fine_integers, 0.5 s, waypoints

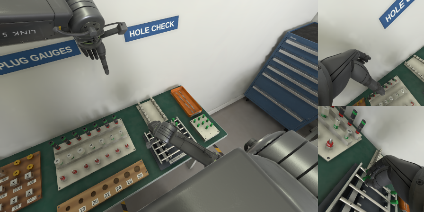R 430 -175 892, 2 -4 -100, 100 2 2, 10, tips 12 27 104, 18 50 105, 3 49 105, -8 34 55, -18 33 50. L 562 -64 1278, 0 0 -100, -100 0 0, 81, tips 13 10 103, 18 -89 104, 3 -90 105, -11 -90 102, -24 -88 86. Base. Head -29 52. Camera 120 -37 1556, 54 -30 -79, -48 -88 0
43032,-17535,89237,21732,22108,-223,991,1235,2685,10447,1771,4980,10501,297,4893,10544,-804,3388,5537,-1818,3329,4962,56215,-6427,127753,22213,-22207,-42,8060,1266,1033,10331,1773,-8905,10425,333,-8955,10524,-1054,-9010,10210,-2366,-8790,8572,0,0,0,-4985,9009

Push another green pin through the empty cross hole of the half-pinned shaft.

41589,-18509,89384,21341,21655,1567,1483,1243,2579,10447,1937,5326,10502,514,5268,10545,-810,3433,5537,-1797,3331,4918,56169,-6447,127773,22214,-22208,-50,8060,1266,1033,10331,1773,-8905,10425,333,-8955,10524,-1054,-9010,10210,-2366,-8790,8572,-8,-13,0,-4985,9005
